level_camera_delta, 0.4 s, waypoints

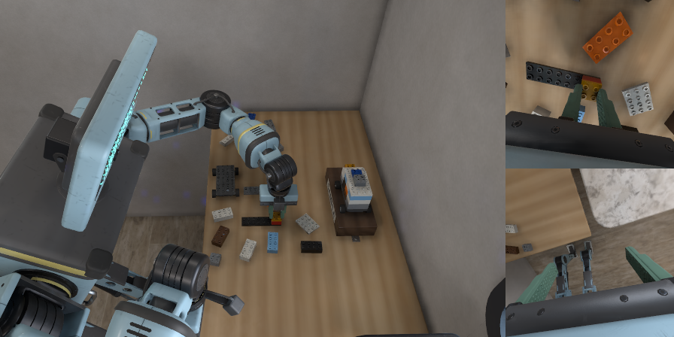R -110 770 294, 0 100 0, -6 0 -100, 110. L 78 1022 731, -1 100 -1, 100 1 2, 25. Base. Camera 1066, 0 74 67, 100 0 0

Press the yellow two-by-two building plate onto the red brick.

R502500501500500500500 L499502501500500500513
